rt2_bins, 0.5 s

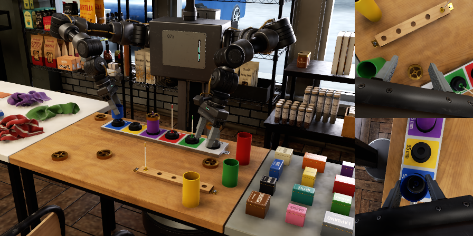R 441 -182 88, -11 41 -91, 97 26 0, 50. L 653 273 124, 23 -23 -95, -69 -72 0, 68. Base. Camera 1736 603 669, -86 -34 -38, -37 93 1

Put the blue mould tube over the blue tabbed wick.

0 128 128 128 128 128 128 148 160 200 121 136 137 169 98 128 128 128
